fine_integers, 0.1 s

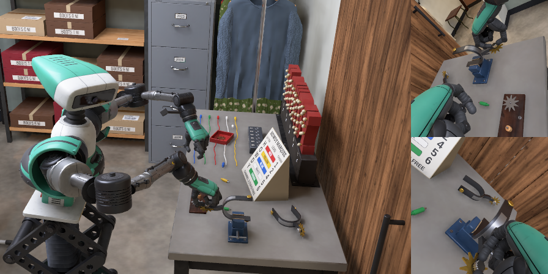R 512 -117 109, 7 0 -100, 99 11 7, 5, tips 17 32 106, 18 61 108, 6 43 74, -10 40 66, -22 39 60. L 461 135 177, -1 0 -100, -58 82 1, 34, tips 15 -13 109, 15 -81 110, 6 -43 74, -10 -40 66, -21 -39 60. Base. Camera 438 -1522 1033, 4 91 -42, 100 -2 5
51182,-11679,10887,20569,23013,673,463,1727,3237,10597,1793,6075,10810,602,4325,7419,-962,4044,6577,-2154,3890,5963,46076,13534,17725,9472,-29897,-57,3416,1530,-1283,10940,1535,-8061,11046,618,-4337,7383,-1005,-4028,6582,-2148,-3870,5958,0,0,0

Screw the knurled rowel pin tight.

51273,-11690,10830,15386,26869,968,203,1727,3393,10590,1793,6075,10710,572,4365,7433,-963,4044,6587,-2151,3904,5960,46075,13575,17730,9473,-29897,-65,3459,1475,-1317,10952,1489,-8063,11052,619,-4338,7394,-1015,-4097,6504,-2085,-3897,5899,9,-2,-4
